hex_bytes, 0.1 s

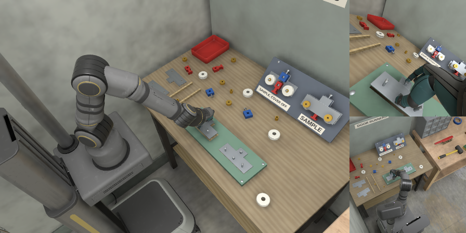R -28 847 642, -12 98 17, 82 0 58, 25, tips 13 13 105, 13 63 105, 5 37 53. Base. Camera 891, -13 77 62, 99 17 0

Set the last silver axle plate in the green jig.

7F68018118107F6803E14800800800800800800800800800800800800
